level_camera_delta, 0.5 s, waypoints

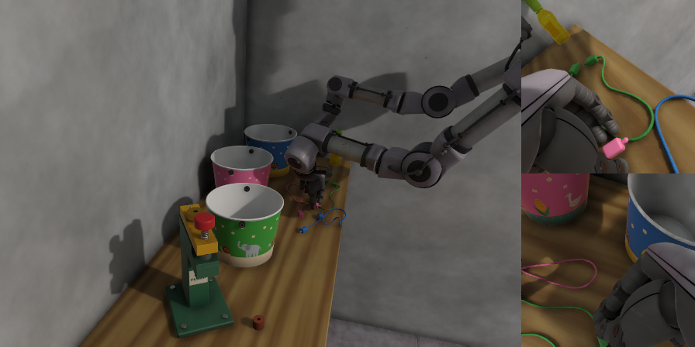R 232 511 1329, 26 85 -47, -89 40 24, 0, tips 13 40 124, 21 49 125, 5 50 124, -11 41 61, -27 38 55. L 195 610 1149, 6 100 -3, -40 0 -91, 26, tips 15 -27 124, 22 -68 125, 5 -67 125, -11 -40 66, -27 -38 59. Base. Camera 627, 2 41 91, 100 -4 0

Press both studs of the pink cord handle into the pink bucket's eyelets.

R500500500500500500500t500504499i500501500m500499500r500500501l500500500 L500503500500500500491t500496500i500506500m500504500r500500499l500500500 B500500500
